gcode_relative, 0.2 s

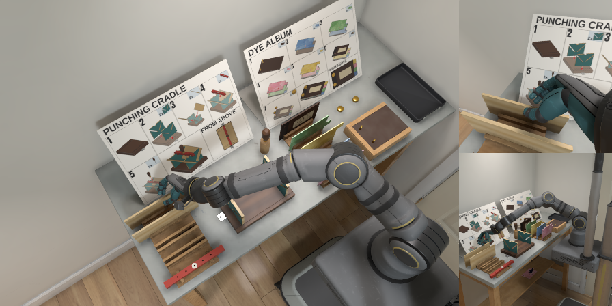R 544 445 114, 7 63 -78, 99 -12 -1, 20, tips 13 23 104, 18 56 106, 4 56 105. Base. Camera 114 464 1155, 38 -22 -90, -55 -83 -3

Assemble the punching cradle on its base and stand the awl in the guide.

G91 G1 X3.9 Y4.2 Z-0.5 A-0.2 B-0.4 C1.9 S20.3
